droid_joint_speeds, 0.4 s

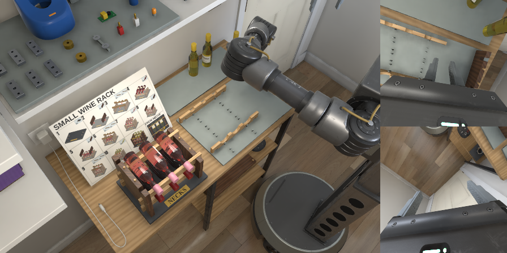R joints 141 54 -141 119 -71 21 -172, 431 -420 291, 0 0 -100, 68 74 0, 110. L joints 99 6 -109 93 -70 -7 -7, 560 45 163, 25 -2 -97, -8 -100 0, 28. Torso joints 875. Base. Camera 135 903 1216, 34 -42 -84, -78 -62 0

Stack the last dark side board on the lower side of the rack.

[0.00, 0.00, 0.00, 0.00, 0.00, 0.00, 0.00, 0.00, -0.13, -0.59, 0.03, -0.41, -0.08, -0.01, 0.23, 0.75, 0.000, 0.000, 0.000, 0.000]
